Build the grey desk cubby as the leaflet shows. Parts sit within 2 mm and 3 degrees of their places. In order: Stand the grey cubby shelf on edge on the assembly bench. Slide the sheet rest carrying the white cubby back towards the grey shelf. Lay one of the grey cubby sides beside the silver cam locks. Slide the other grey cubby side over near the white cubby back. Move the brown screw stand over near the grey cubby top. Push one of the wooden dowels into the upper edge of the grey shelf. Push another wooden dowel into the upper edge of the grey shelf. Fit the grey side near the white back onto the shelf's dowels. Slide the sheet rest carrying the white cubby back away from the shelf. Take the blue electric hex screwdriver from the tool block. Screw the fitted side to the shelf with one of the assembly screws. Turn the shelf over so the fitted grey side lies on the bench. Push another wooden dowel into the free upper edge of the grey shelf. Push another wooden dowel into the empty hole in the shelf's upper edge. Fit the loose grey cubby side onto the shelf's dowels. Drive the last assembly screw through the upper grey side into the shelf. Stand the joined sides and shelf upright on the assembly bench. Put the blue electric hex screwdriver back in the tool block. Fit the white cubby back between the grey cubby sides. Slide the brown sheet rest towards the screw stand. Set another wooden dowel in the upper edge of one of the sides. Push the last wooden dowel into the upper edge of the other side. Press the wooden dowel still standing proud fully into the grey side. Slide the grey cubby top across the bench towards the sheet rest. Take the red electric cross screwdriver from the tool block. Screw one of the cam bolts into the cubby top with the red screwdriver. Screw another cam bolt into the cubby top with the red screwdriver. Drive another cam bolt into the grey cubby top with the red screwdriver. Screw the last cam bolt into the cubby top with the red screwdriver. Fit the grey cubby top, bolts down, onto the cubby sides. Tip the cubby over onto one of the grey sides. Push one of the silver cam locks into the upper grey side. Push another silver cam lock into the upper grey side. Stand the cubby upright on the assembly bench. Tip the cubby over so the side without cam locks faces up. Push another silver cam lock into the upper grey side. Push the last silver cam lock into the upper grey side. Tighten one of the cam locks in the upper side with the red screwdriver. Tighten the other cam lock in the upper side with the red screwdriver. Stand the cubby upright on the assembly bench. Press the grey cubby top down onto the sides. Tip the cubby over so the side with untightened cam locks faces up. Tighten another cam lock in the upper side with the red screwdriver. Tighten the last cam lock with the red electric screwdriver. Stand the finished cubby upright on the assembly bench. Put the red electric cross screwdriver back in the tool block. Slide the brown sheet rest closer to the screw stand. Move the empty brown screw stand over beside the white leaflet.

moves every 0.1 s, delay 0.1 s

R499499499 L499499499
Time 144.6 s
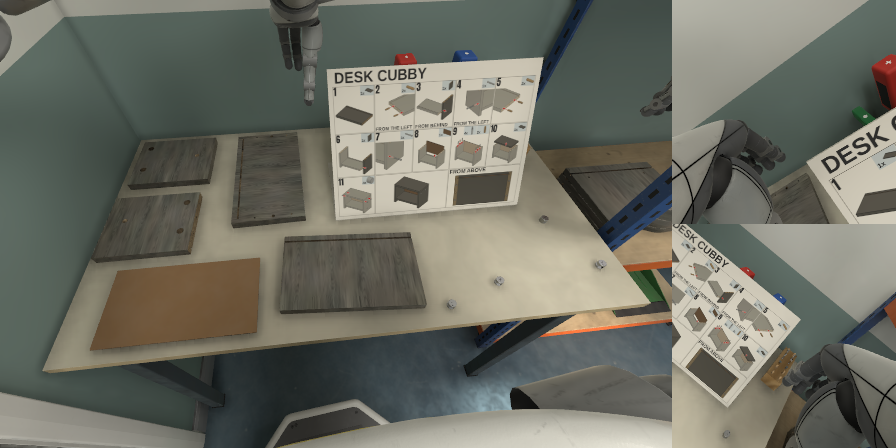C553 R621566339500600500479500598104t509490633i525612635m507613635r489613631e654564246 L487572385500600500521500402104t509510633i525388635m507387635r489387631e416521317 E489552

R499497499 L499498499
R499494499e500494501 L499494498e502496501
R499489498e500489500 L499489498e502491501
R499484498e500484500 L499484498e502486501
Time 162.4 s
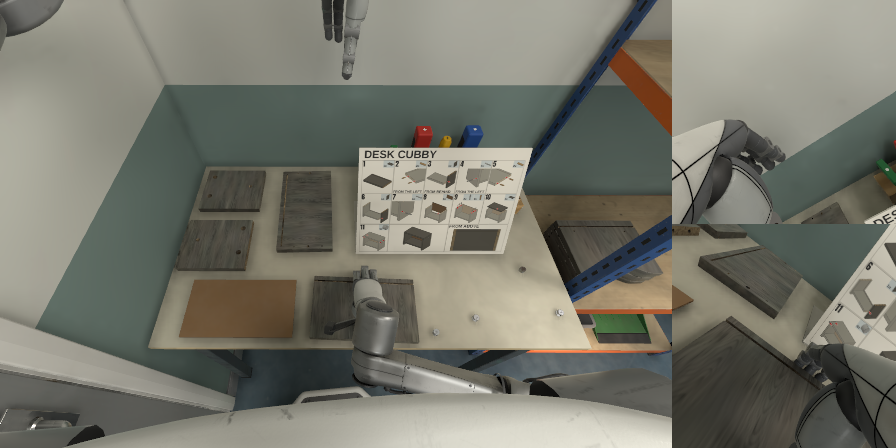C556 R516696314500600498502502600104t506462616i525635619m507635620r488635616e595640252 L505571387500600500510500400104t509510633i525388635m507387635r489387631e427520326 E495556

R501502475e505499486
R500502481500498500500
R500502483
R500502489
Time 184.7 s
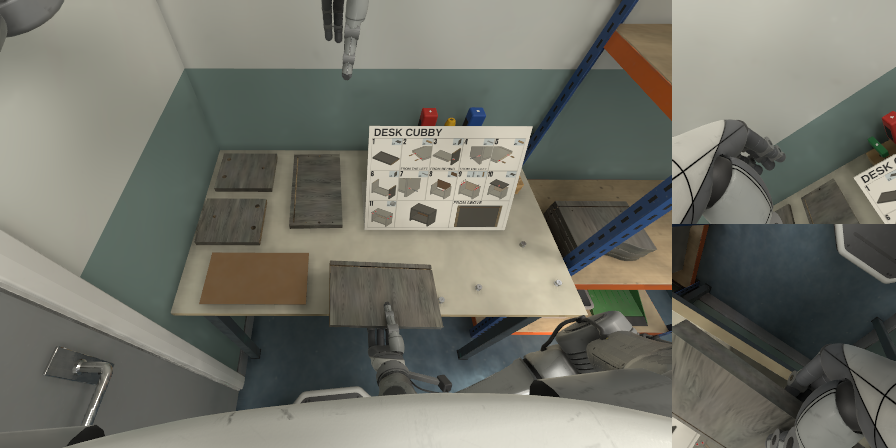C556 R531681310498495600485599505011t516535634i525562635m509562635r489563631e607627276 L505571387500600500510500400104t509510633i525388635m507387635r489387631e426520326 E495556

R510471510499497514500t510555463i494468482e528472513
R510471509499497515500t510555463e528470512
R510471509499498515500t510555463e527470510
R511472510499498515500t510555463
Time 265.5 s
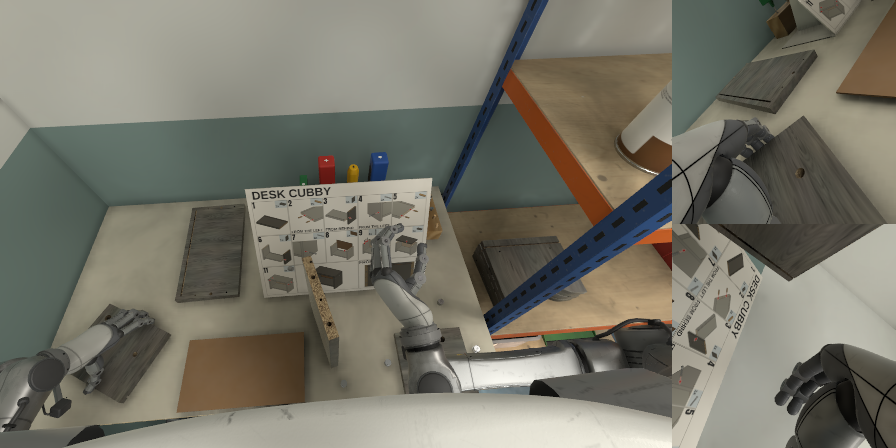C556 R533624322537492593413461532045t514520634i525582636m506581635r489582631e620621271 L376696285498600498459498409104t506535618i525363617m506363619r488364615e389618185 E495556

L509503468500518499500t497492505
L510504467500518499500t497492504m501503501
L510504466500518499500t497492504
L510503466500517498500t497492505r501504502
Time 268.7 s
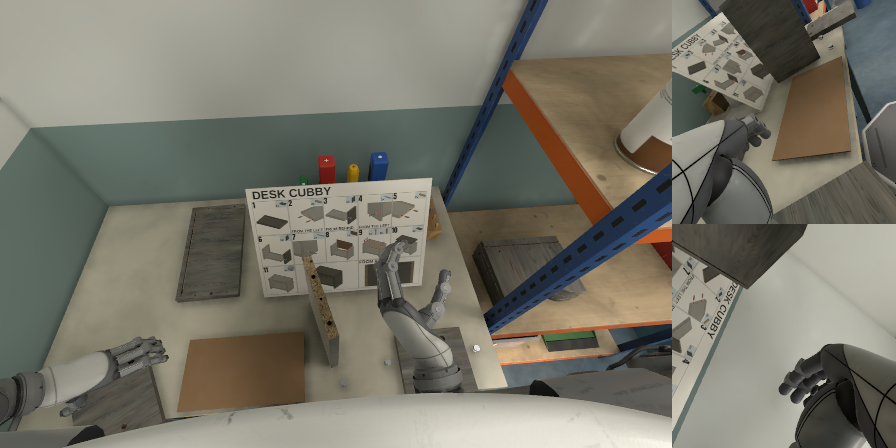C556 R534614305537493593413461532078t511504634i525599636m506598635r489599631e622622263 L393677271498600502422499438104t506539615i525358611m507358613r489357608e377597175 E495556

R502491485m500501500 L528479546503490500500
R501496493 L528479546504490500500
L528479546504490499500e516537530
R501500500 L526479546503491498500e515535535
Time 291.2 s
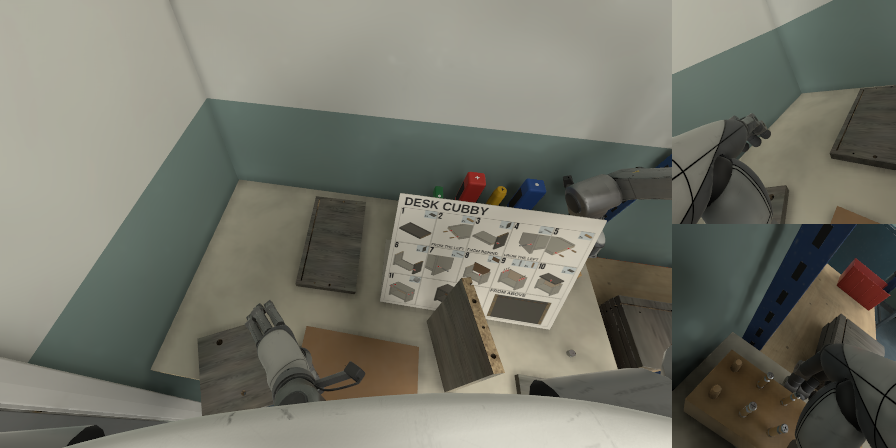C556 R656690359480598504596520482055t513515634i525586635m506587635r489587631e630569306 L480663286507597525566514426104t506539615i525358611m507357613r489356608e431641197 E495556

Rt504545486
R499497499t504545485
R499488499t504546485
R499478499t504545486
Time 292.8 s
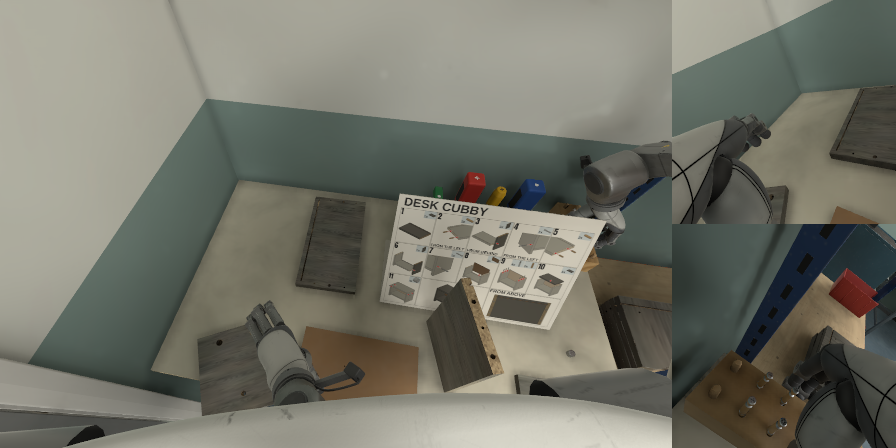C556 R656672359480598504596520482055t513516634i525587636m506587636r489587631e635554304 L480663286507597524566514426104t506539615i525358611m507357613r489356608e431641197 E495556

R496462499499497500500t503545486
R494462500498493500500t503545486
R491463502497489499500t503545486
R490465502496487499500t503545486
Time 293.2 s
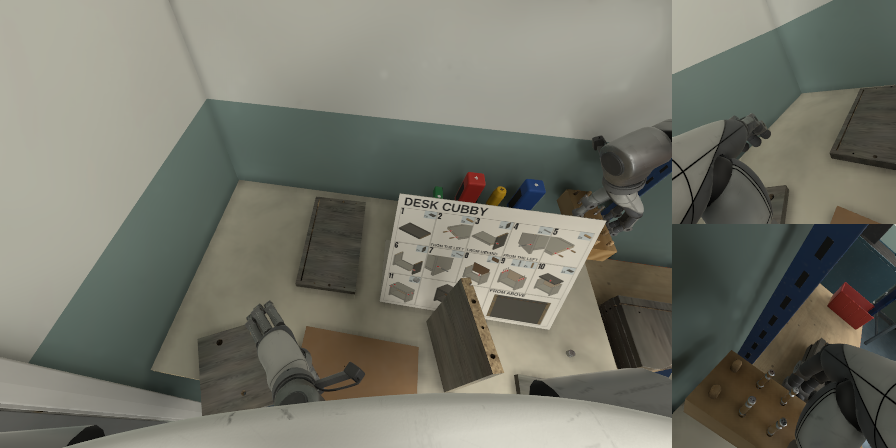C556 R654657360480598501597520489055t513516634i525587636m506587636r489587631e638544300 L480663286507597525566514426104t506539615i525358611m507357613r489356608e431641197 E495556

R488468502495486499500t503545486
R488469502495486499500t503545486
R488469502496486498500t503545486
R489469502496486498500t503545486
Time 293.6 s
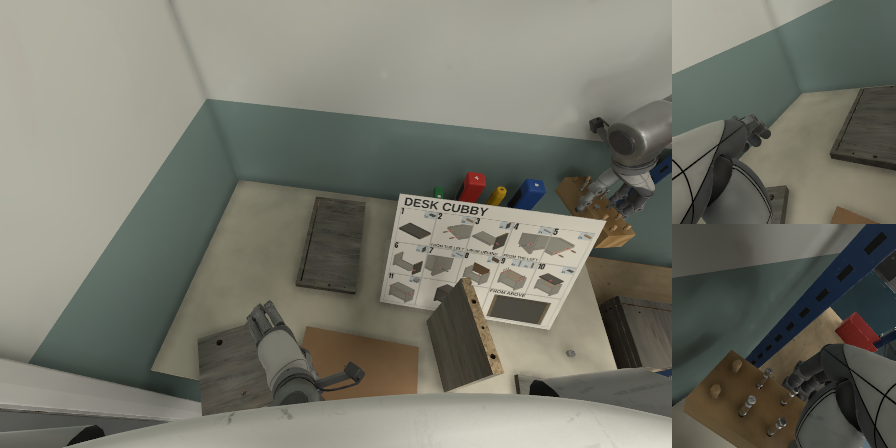C556 R650645360483598491598518507055t513516634i525587636m506587636r489587631e639535296 L480663286507597525566514426104t506539615i525358611m507357613r489356608e431641197 E495556

R489470501496486498500t503545486
R489469501496486499500t503545486e499485497
R487470502496486499500t503545486
R483470503496486499500t503545486
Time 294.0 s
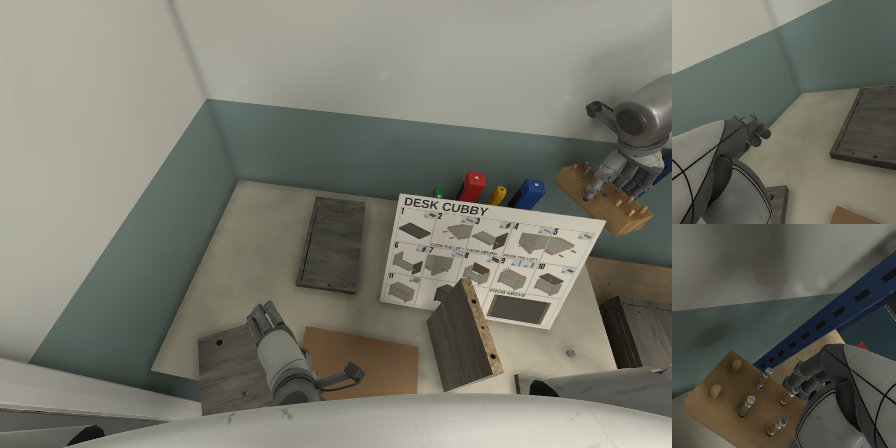C556 R646633361488598482595516526055t513516634i525587636m506587636r489587631e639529294 L480663286507597525566514426104t506539615i525358611m507357613r489356608e431641197 E495556

R477472503497485499500t503545486
R468474504499486500500t503545486
R461477505500486502500t503545486
R456480506501487502500t502545486
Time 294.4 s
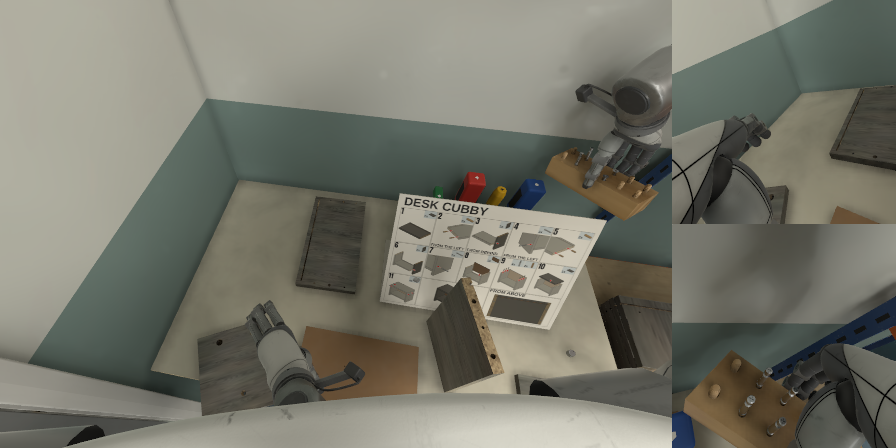C556 R636623363494597478588516545055t513516634i525587636m506587636r489587631e639523291 L480663286507597525566514426104t506539615i525358611m507357613r489356608e431641197 E495556

R455483506501487503500t502545486
R454483507501488503500t502545486
R454483506501488503500t502545486
R454483506502488503500t502545486e491492511
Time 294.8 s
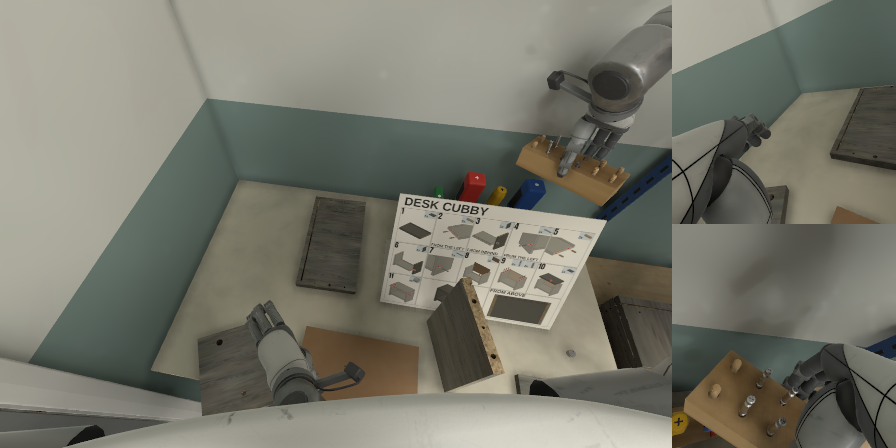C556 R618616366494597478578518560055t513516634i525587636m506587636r489587631e638521293 L480663286507597525566514426104t506539615i525358611m507357613r489356608e431641197 E495556

R454483506502488503500t502545486
R454483506501488502500t502545486i499473494m500483496
R454483506501487502500t502545486
R455483506502487503500t502545486
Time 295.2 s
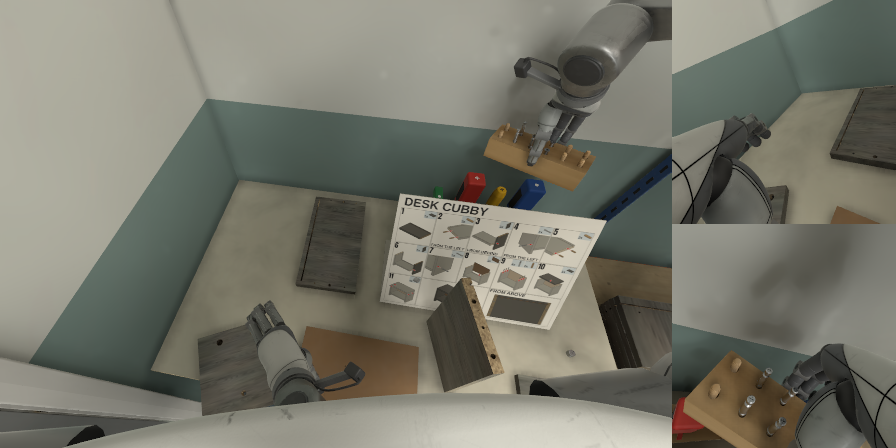C556 R599610369495598479565519573055t513516634i525587636m507587636r489587631e634518298 L480663286507597525566514426104t506539615i525358611m507357613r489356608e431641197 E495556

R454483506502487503500t502545486
R454484505501488503500t502545486
R454485504501488503500t502545486e484493516
R452489500501487503500t502545486
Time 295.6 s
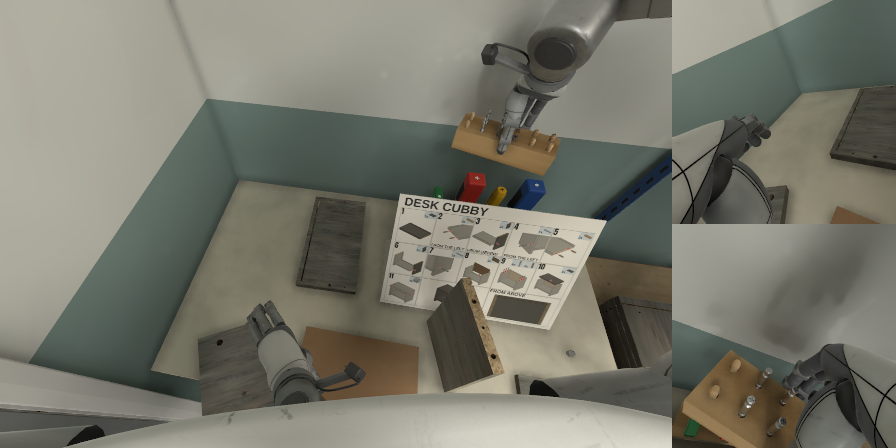C556 R581605371495598480550520584055t513516634i526586636m507587636r489587631e629516303 L480663286507597525566514426104t506539615i525358611m507357613r489356608e431641197 E495556

R451494494501486502500t502545486
R452500488501486501500t502545486
R452504484500486501500t502545486
R453507482500486501500t502545486e481500519
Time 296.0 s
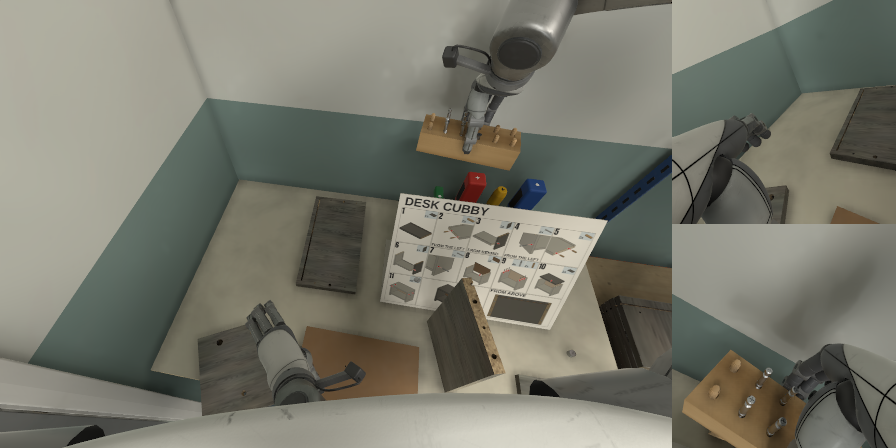C556 R562603369497598480532520593055t513516634i526586636m507587636r489587631e623514310 L481662286507597525566514426104t506539615i525358611m507357613r489356608e432641197 E495556

R453507481500486501500t502545486e478500520
R452507481500486501500t502545486e478501520
R452507482500486501500t502545486e475504521
R453507481500485501500t502545486e473504521
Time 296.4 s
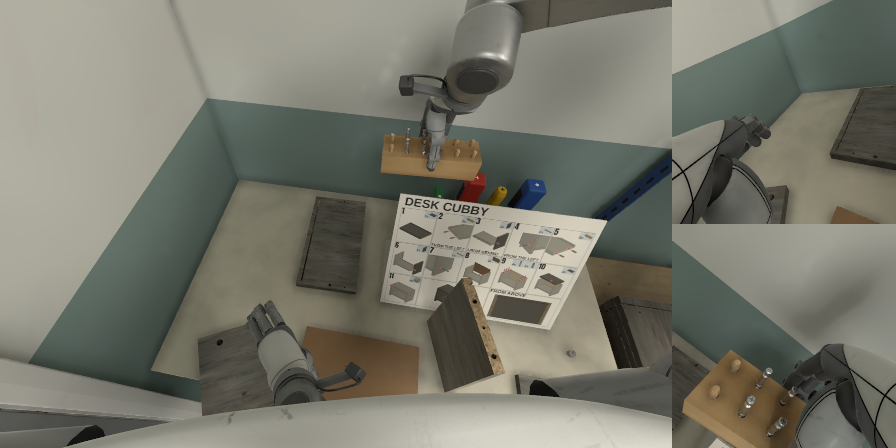C556 R542607361500598480512520597055t513516634i526586636m507587636r489587631e614515318 L481663286507597525566514426104t506539615i525358611m507357613r489356608e432641197 E495556

R453507482500485501500t502545486e472504521
R453507481499486501500t502545486e469505521
R453508481499486501500t502545486e467506520
R453508481500486501500t502545486
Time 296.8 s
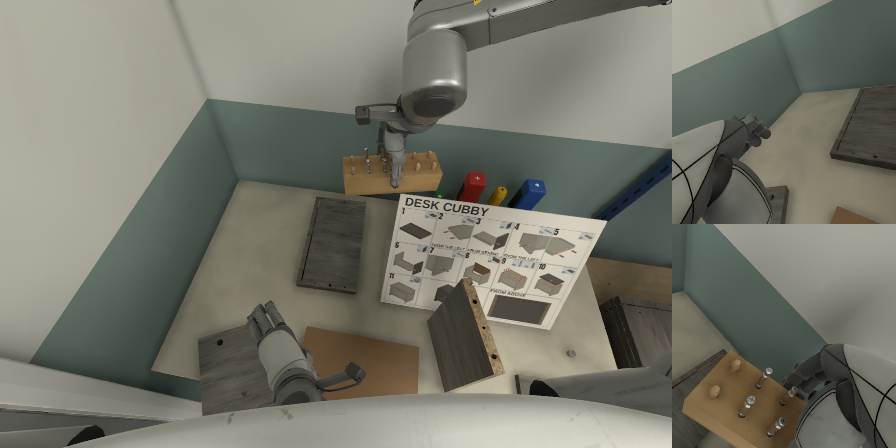C556 R524611354504598479492521597055t513516634i526586636m507587636r489587631e602516327 L481663286507597525566514426104t506539615i525358611m507357613r489356608e432641197 E495556

R453508482500486501500t502545486r501493499
R454511483500486501500t502545486
R455515484500485501500t502545486 L500500499
R458520486500485501500t502545486
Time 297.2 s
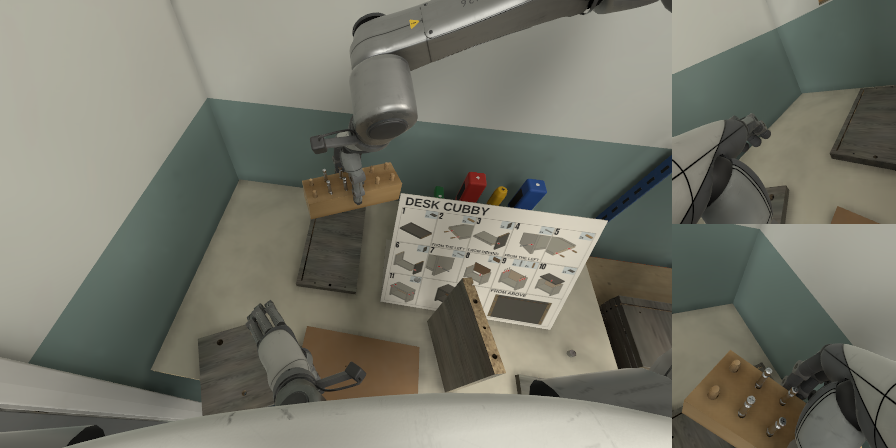C556 R505616347507598480472521594055t513516634i526586636m507587636r490587631e588520334 L481662286507597525566514426104t506539615i525358611m507357613r489356608e432641197 E495556

R461524488500486501500t502545486
R464528491500486501500t502545486e465522511
R466531493500486501500t502545486
R468533495501486501500t503545486
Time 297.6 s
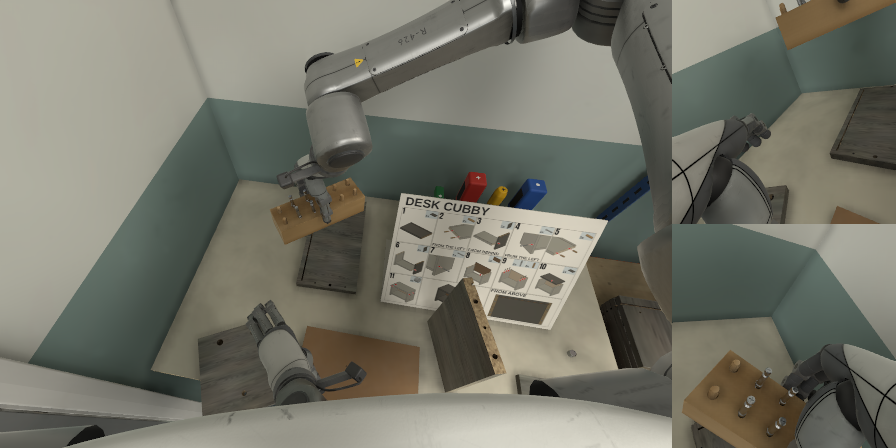C556 R489627343511598481453521586055t513516634i526586636m507587636r490587631e573527340 L481662286507597525566514426104t506539615i525358611m507357613r489356608e433641197 E495556

R470534495501486501500t503545486
R470535495500486501500t503545486
R470534495500486501500t503545486
R470534496501486501500t503545486
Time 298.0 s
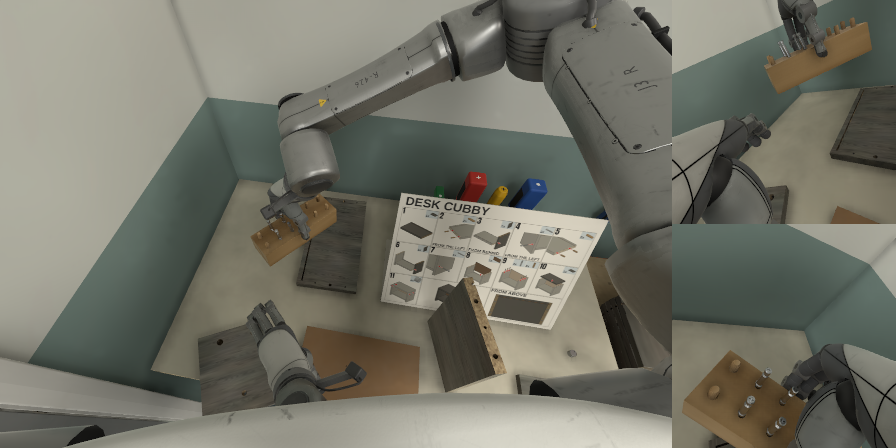C556 R476642341514598484436521574055t513516634i526586636m507587636r490587631e560539342 L481662286507597525566514426104t506539615i525358611m507357613r489356608e433641197 E495556

R470534495501486501500t503545486
R469534495501486501500t503545486
R470534496501486501500t503545486
R472533496500487501500t503545486
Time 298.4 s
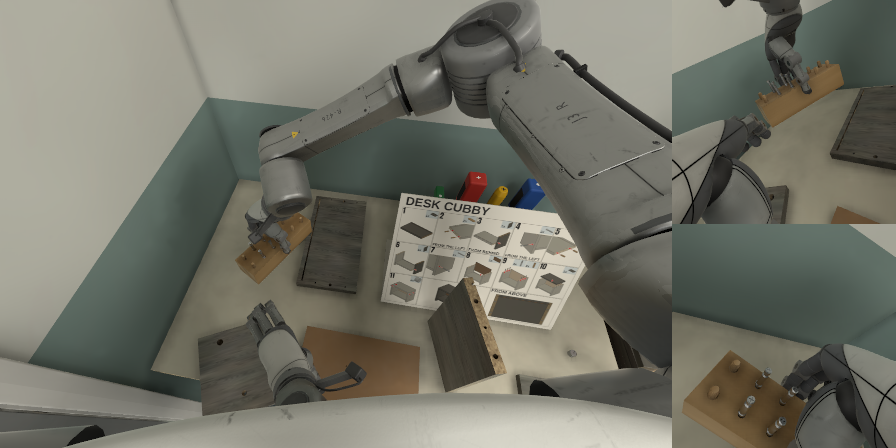C556 R463657339516598487422521560055t513516634i526586636m507587636r490587631e548551342 L481662286507597525566514426104t506539615i525358611m507357613r489356608e433641197 E495556

R475530497500488501500t503545486
R480528497501491501500t503545486
R486526498501493501500t503545486
R491524498501495501500t503545486
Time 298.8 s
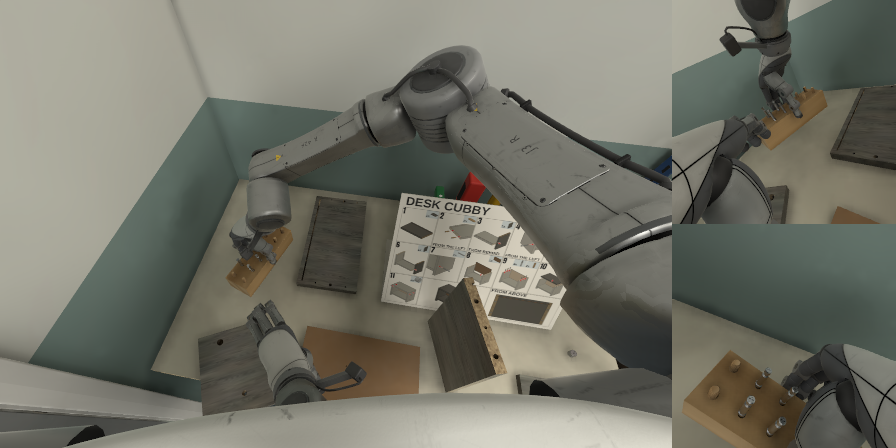C556 R454670338518598490414521547055t513516634i526586636m507587636r490587631e537563339 L481662286507597525566514426104t506539615i525358611m507357613r489356608e433641197 E495556

R495524499t503545486
R498523500500499500500t503545486 L501499499
R500522500t503545486
R501517500t504545486
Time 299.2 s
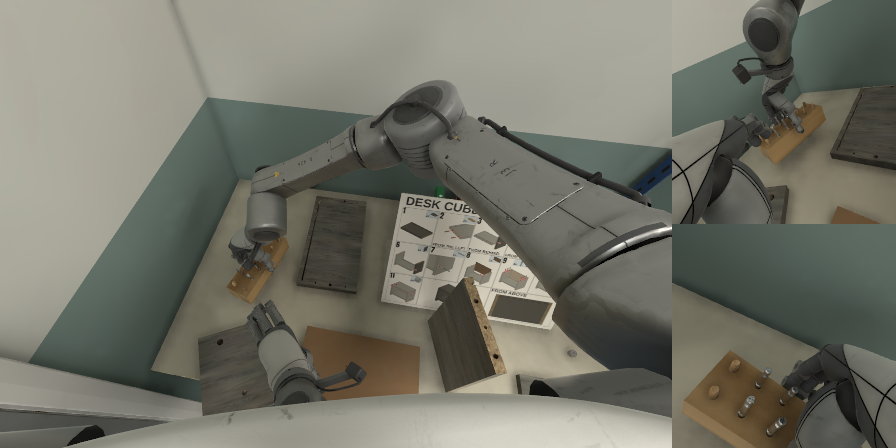C556 R451680338519598490412521543055t513516634i526586636m507587636r490587631e533572336 L481662286507597525566514426104t506539615i525358611m507357613r489356608e433641197 E495556

R501512499501500501500t504545486i497473494
R502506499t504545486
Rt504545486
R501498499t504545486
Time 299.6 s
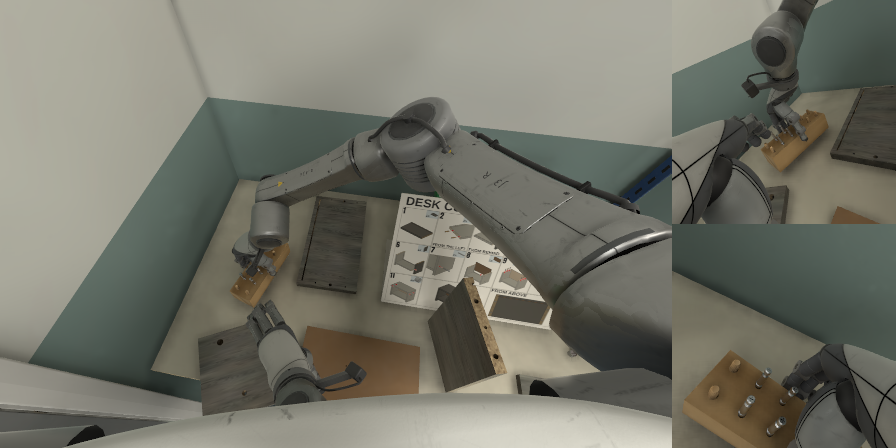C556 R451685338518598491412520543055t513516634i526586636m507587636r490587631e533577334 L481662286507597525566514426104t506539615i525358611m507357613r489356608e433641197 E495556

Rt504545486
Rt504545486
Rt504545486
Rt504545486
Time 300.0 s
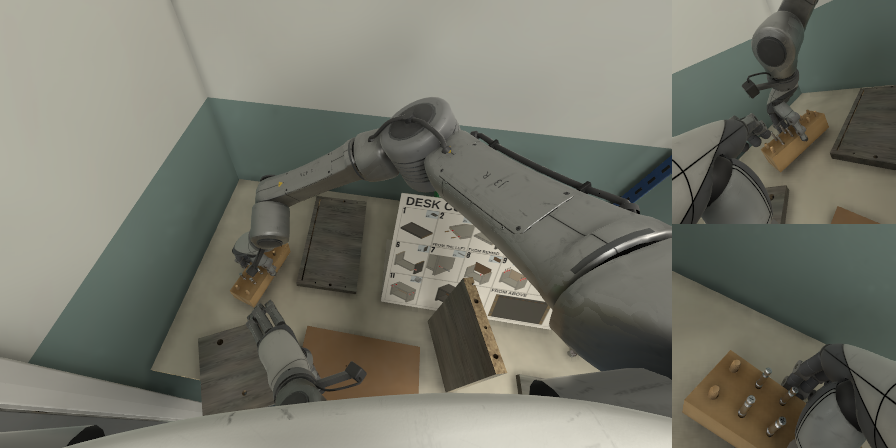C556 R451685338518598491412520543055t513516634i526586636m507587636r490587631e533577334 L481662286507597525566514426104t506539615i525358611m507357613r489356608e433641197 E495556

R502498499t504545486
Rt504545486
Rt504545486
Rt504545486m499483495r499493500
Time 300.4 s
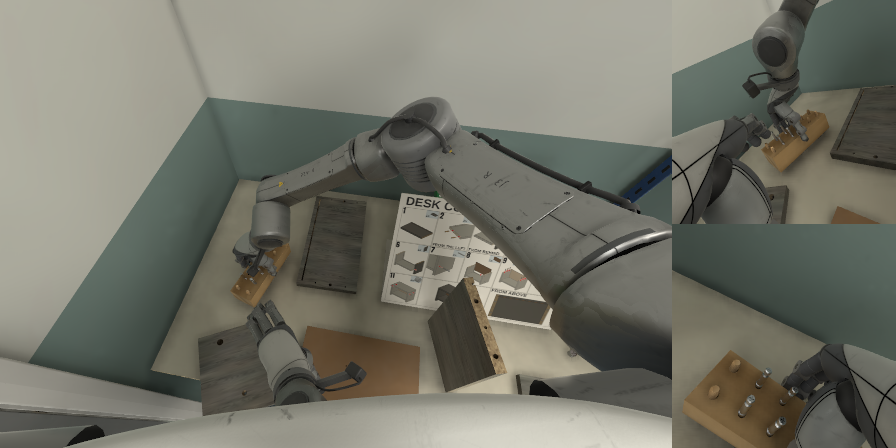C556 R452685338518598491412520543055t513516634i526586636m507587636r490587631e533577334 L481662286507597525566514426104t506539615i525358611m507357613r489356608e433641197 E495556

Rt504545486
R501499500t504545486
R501501500t504545486
R501502500t504545486r500492499
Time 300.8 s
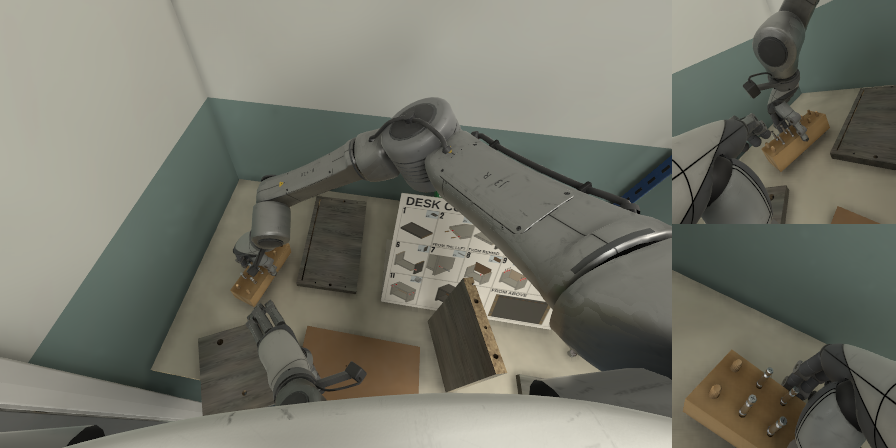C556 R452686338518598491412520543055t513516634i525587636m506587635r489587632e533578334 L481662286507597525566514426104t506539615i525358611m507357613r489356608e433641197 E495556

R501503499t504545486
R501504500t504545486
R501504500t504545486
R501503500500501499500t504545486
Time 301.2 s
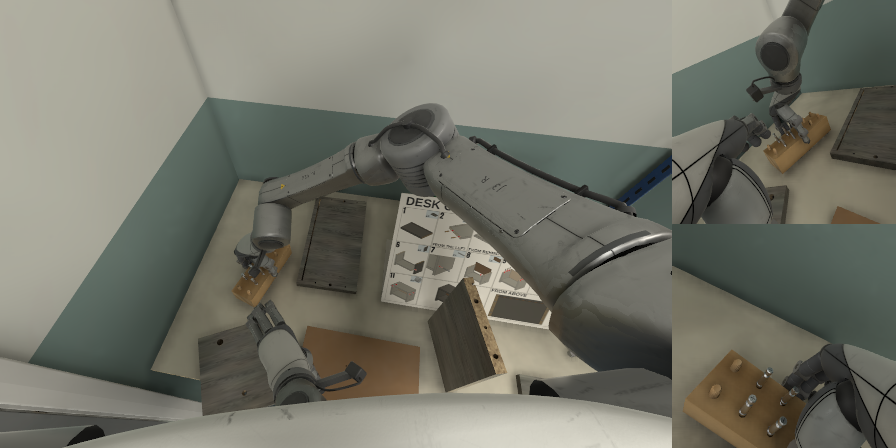C556 R452688339518598491412520543055t513516634i525587636m506587635r489587632e533579333 L481662286507597525566514426104t506539615i525358611m507357613r489356608e433641197 E495556

R501503500t504545486
R501502500t504545486
R501498499t504545486i498474494
Rt504546486m499484496
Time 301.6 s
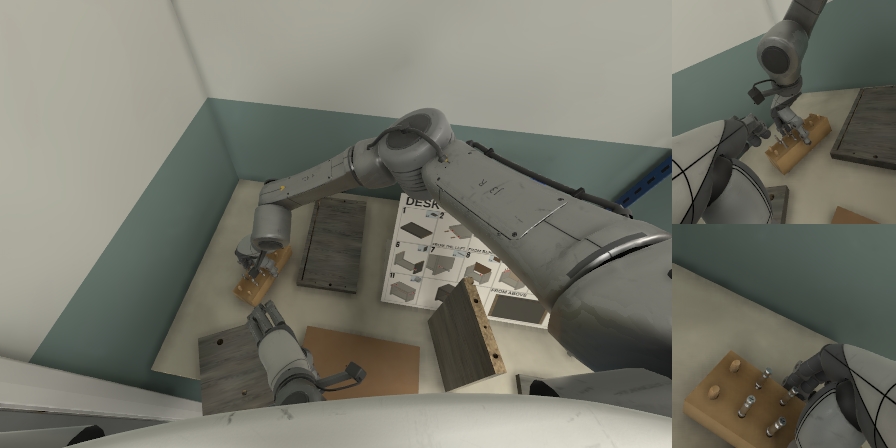C556 R452689339518598491413521544055t513515634i525586635m506587635r489586631e532581333 L481662286507597525566514426104t506539615i525358611m507357613r489356608e433641197 E495556

R501498499t504545486r501493499
Rt504545486
Rt504545486m500484496
Rt504545486r500493499
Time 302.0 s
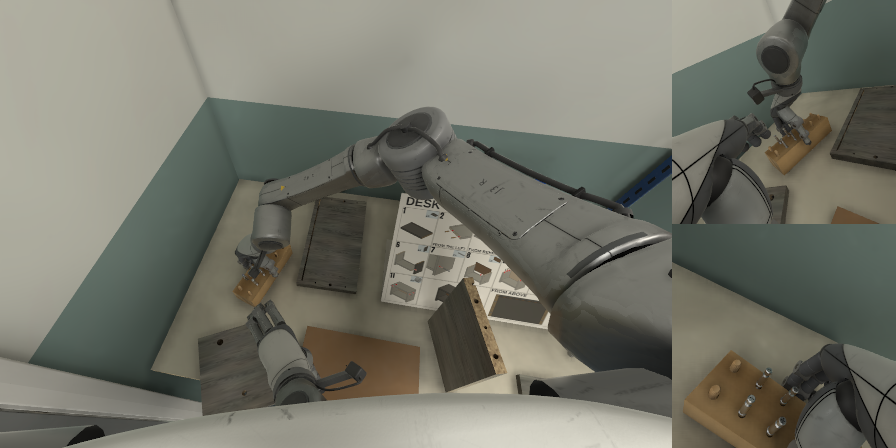C556 R452689339519598491413521544055t513515634i525586635m506587635r489586631e532580333 L481662286507597525566514426104t506539615i525358611m507357613r489356608e433641197 E495556

R501499499t503539489i498477496m500486497r500494499
Rt501517498i499490499m500494499r500497500
Rt500499500i500501500m499500500r500501500
Rm500501500
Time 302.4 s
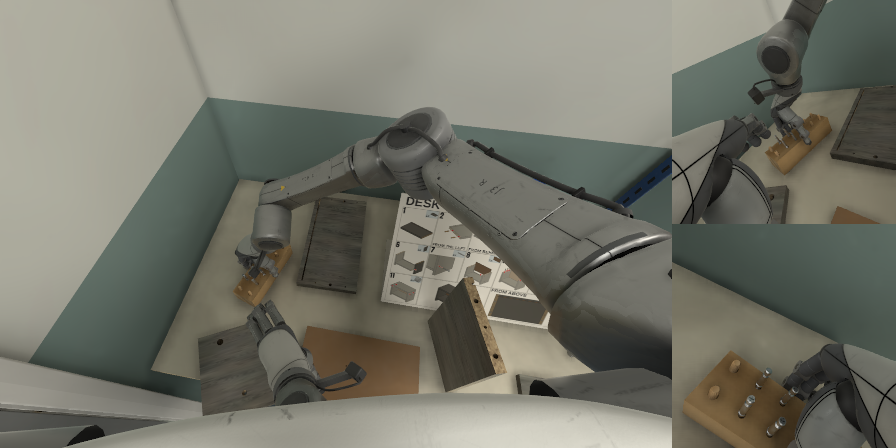C556 R452689339519598491413521544056t513514634i525586636m506587635r489587631e532580333 L481662286507597525566514426104t506539615i525358611m507357613r489356608e433641197 E495556

Ri500501500r500501500
Rt500501500i500501500m500501500r500501500
Rt500499500i500502500m500502500r500503500
Rt499496499i500506500m500506500r500506500
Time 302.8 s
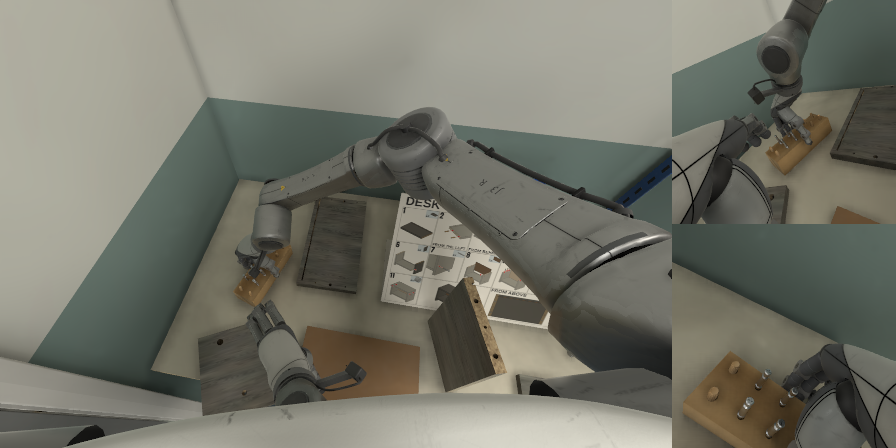C556 R452689339519598491413521544060t512512634i525588636m506589635r489588631e532580333 L481662286507597525566514426104t506539615i525358611m507357613r489356608e433641197 E495556

Rt499492499i500509500m500509500r500509500
Rt499492500i500509500m500510500r500509500
Rt499496500i500505500m500506500
Ri500501500m500501500r500501500
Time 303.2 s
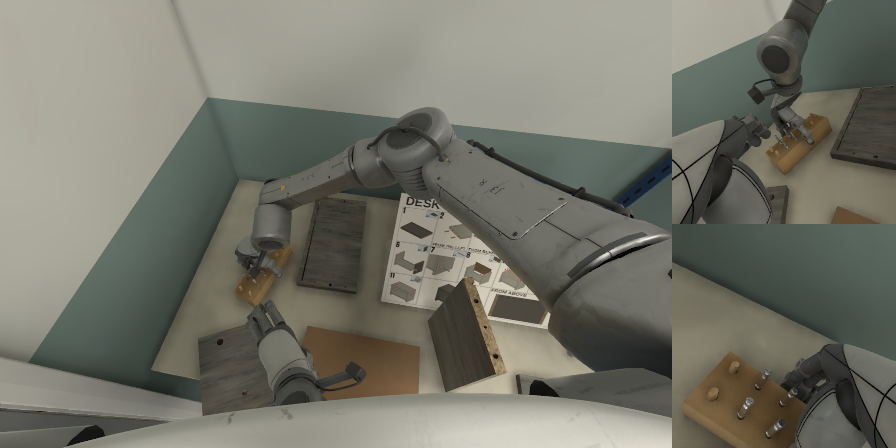C556 R452689339519598491413521544078t511504634i525598636m506599635r489598631e532580333 L481662286507597525566514426104t506539615i525358611m507357613r489356608e433641197 E495556

Rt500501500i500498500m500498500
Rt500501500m500497500
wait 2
R501485498
R501471498
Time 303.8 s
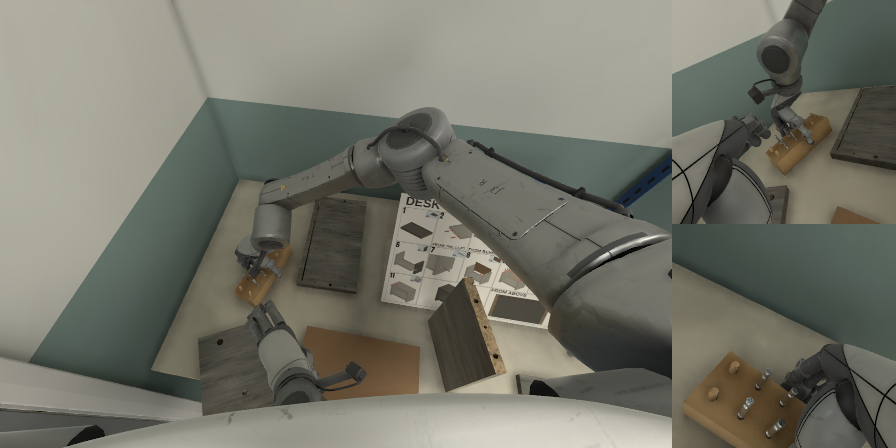C556 R452689339519598491413521544076t511505634i525597636m506597635r489598631e532580333 L481662286507597525566514426104t506539615i525358611m507357613r489356608e433641197 E495556

R501458499
R501453499
R501451499
R501454499
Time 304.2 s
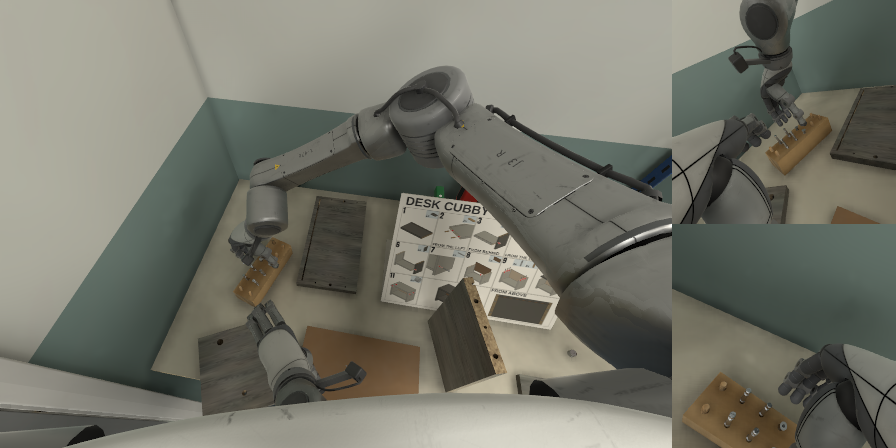C556 R452672339518598491413520544076t511505634i525597636m506597635r489598631e534568337 L481662286507597525566514426104t506539615i525358611m507357613r489356608e433641197 E495556

R500460499
R501468498
R501481498
R501493499500500500500
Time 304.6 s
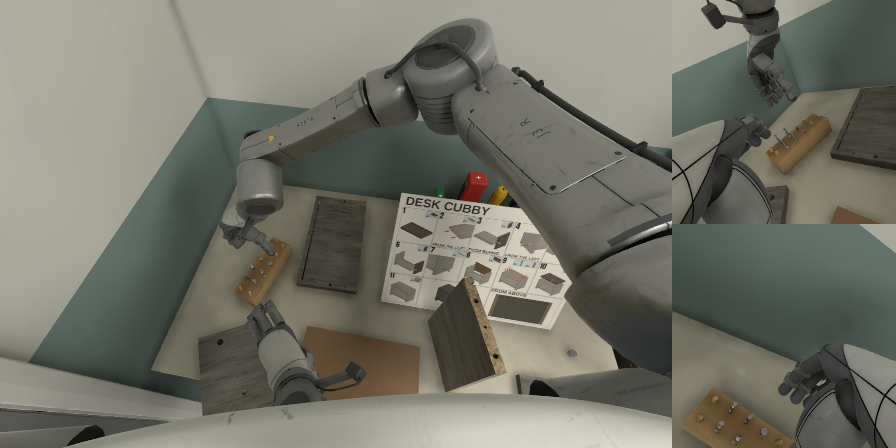C556 R452657339518598491413521544076t511505634i525597636m506597635r489598631e537556340 L481662286507597525566514426104t506539615i525358611m507357613r489356608e433641197 E495556

hold
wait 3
Lt500499501i499501502m500501500
Lt501494505i497507509m499516507r499510506
Lt501485512i494518517m498560505r498548514
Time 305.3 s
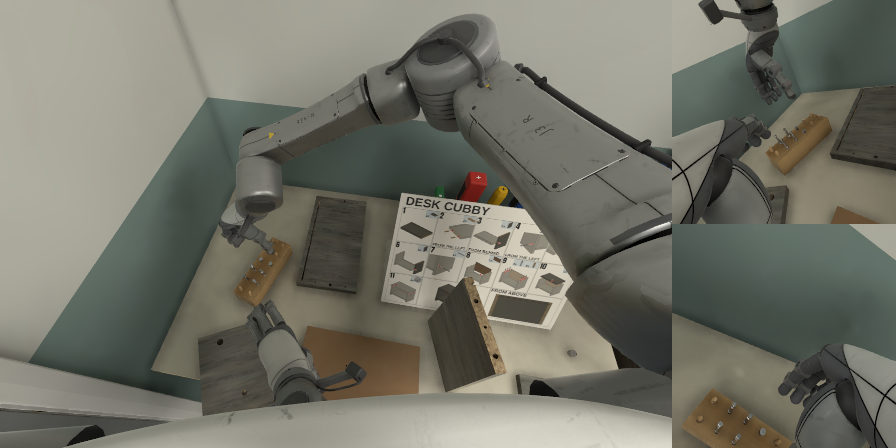C556 R452657339518598491413521544076t511505634i525597636m506597635r489598631e537555340 L481662286507597525566514426104t506539615i525358612m507358613r489357608e433641197 E495556

Lt502477516i493523518m499586480r499586493
Lt502479512i494524514m501573461r501584462
Lt502485507r502550456
Li499508503m501510483r502515472
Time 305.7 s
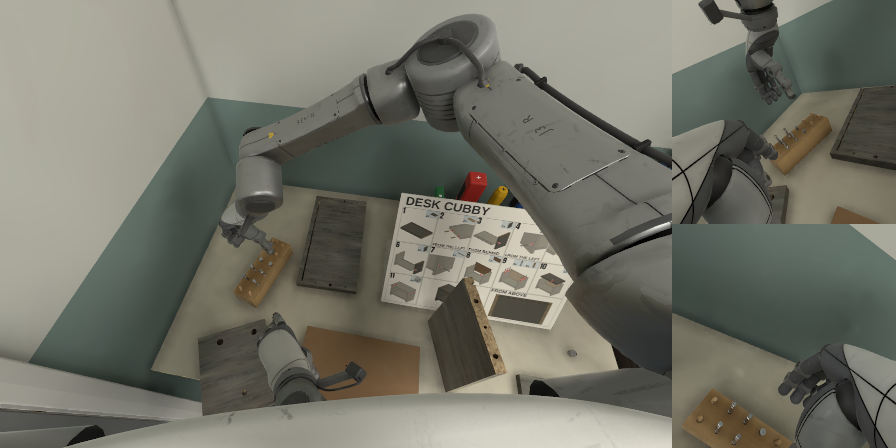C556 R452657339518598491413521544076t511505634i525597636m506597635r489598631e537555340 L481662286507597525566514426083t508516631i517383633m506448591r488450592e433641197 E495556

Lm501502495
Lr500501493
B498500500
B492498499
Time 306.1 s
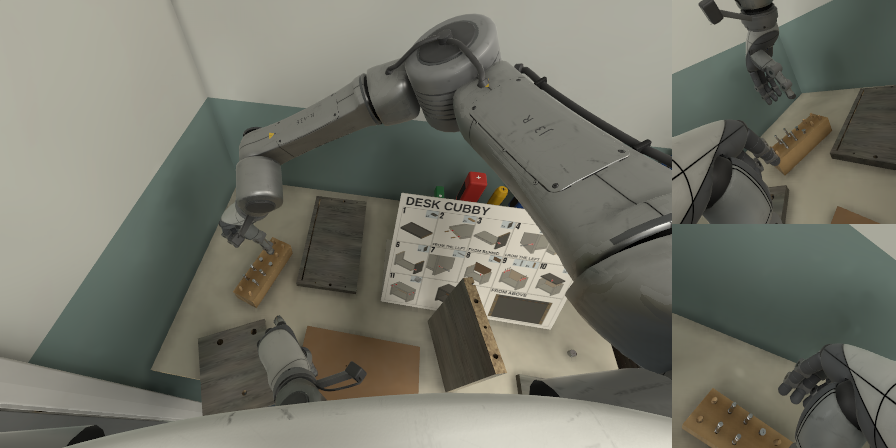C556 R452657339518598491413521544076t511505634i525597636m506597635r489598631e537555340 L481662286507597525566514426074t509510633i516388634m507453581r489457573e433641197 E495556

Lr500500499 B482496498
B472494497
B463492496
B455490494
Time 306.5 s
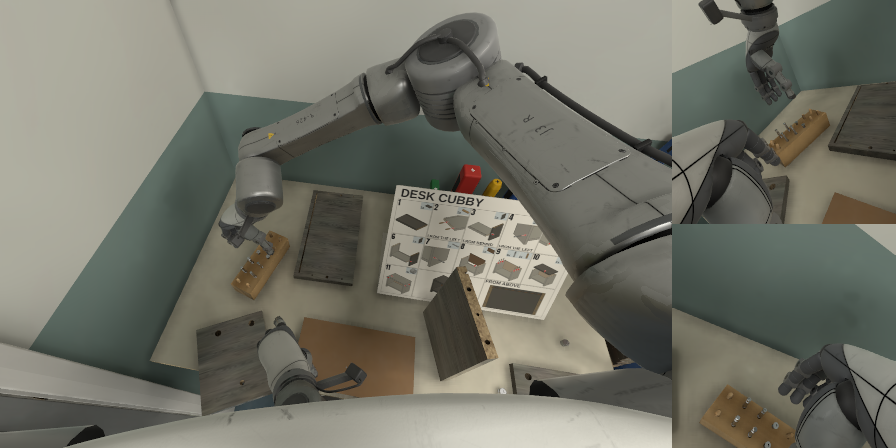C556 R452657338519598491413521544076t511505634i525597636m506597635r489598631e537555340 L481662285507597524566514426074t509510633i516388634m507453581r489457571e433641197 E495556

B447488494
B441487493
B436486493
B433486492
